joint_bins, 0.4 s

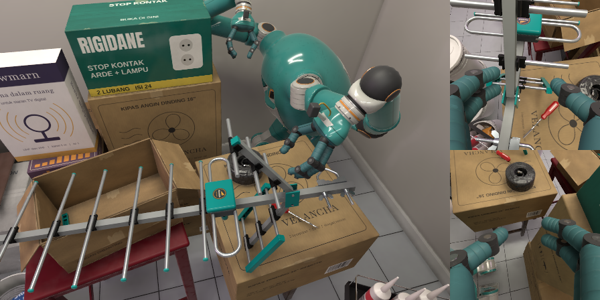R joints 131 39 -27 123 96 -92 127, 309 84 307, 21 70 -68, 98 -17 13, 39, tips 0 -29 145, 12 27 146, -12 27 147. L joints 118 130 -42 69 -73 100 -115, 359 658 360, 68 3 -73, -7 -99 -11, 59, tips 0 39 145, 12 -37 146, -12 -37 146. Torso joints 316. Camera 611 1052 865, -16 -66 -73, -97 24 0

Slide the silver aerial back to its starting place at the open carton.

128 128 128 128 128 128 128 79 128 128 128 128 128 128 128 128 128 101 124 129 92 128 153 88 121 128 128 128 128 128 128 128 128 128 128
